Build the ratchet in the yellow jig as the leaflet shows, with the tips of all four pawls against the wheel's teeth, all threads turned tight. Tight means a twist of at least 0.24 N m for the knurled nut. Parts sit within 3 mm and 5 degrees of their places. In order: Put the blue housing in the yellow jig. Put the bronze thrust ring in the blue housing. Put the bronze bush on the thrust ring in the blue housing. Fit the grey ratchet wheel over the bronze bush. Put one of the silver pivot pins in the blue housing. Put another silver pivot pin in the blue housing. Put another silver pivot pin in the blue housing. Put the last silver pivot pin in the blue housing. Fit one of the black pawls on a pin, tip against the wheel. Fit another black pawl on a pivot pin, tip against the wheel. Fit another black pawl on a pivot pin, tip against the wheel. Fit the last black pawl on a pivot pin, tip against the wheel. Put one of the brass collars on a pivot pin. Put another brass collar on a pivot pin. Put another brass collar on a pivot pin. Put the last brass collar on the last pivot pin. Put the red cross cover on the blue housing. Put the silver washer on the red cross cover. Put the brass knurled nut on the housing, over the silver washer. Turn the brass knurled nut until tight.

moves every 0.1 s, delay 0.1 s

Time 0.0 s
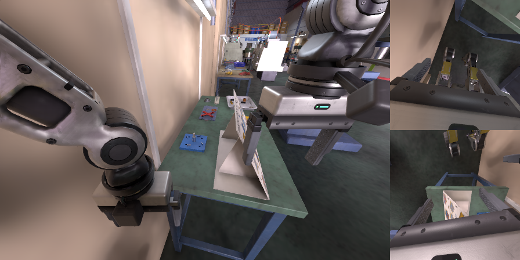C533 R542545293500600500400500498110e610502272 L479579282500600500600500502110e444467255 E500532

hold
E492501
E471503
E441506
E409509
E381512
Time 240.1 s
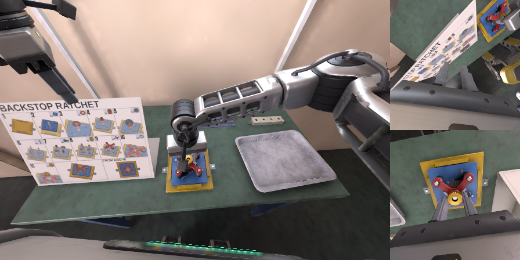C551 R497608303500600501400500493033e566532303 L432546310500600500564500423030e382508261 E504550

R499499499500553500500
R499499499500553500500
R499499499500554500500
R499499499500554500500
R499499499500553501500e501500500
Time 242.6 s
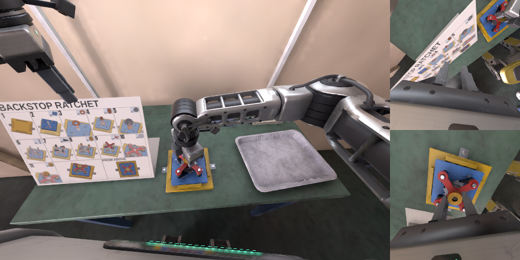C551 R497607303499600499554500416034e568541302 L432545310500600500564500423030e382508261 E504550

hold
R500501500500498500500
R500502500500492500500
R500503500500483500500
R500502500500468500500
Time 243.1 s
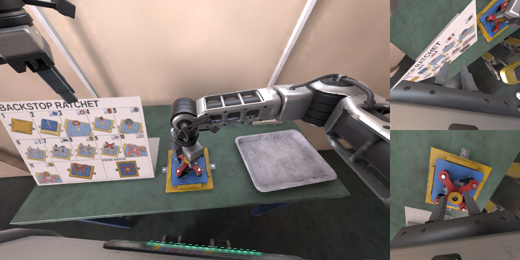C551 R497607303499600499559500419042e568541302 L432545310500600500564500423030e382508261 E504550

R500501500500455500500
R500500500500450500500
R500500500500448500500
R500500500500448500500
R500500500500448500500
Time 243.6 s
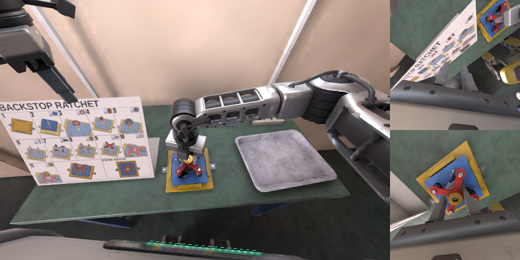C551 R497608303500600499599500486042e568539302 L432545310500600500564500423030e382508261 E504550

R500500500501448500500
R501500500500448500500
R501500500500448500500
R500500500500448500500
R500500500500448500500
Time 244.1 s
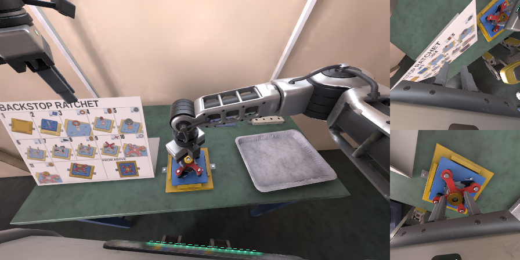C551 R497608303501600500567500574042e567537303 L432545310500600500564500423030e382508261 E504550

R500499500500448500500e498491501
R500499500500448500500
R500500500500448500500
R500500500499448500500
R500500500499448500500
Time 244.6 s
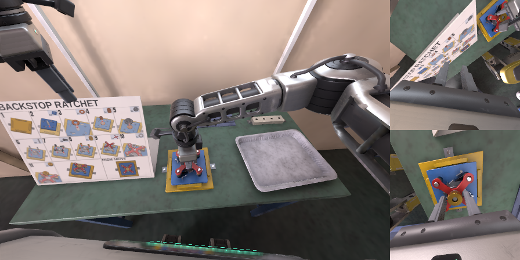C551 R497607303501600501476499597042e566533303 L432545310500600500564500423030e382507261 E504550

R500500500500448500500
R500500500500448500500
R499500500500448500500
R499500500500448500500
R500500500500448500500
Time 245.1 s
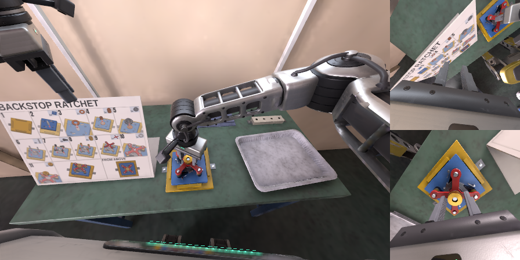C551 R497607303500600501406500534042e566532303 L432545310500600500564500423030e382507261 E504550

R501500500500448500500
R500500500500448500500e500495500
R500500500500448500500
R500500500500448500500
R500501500500452500500
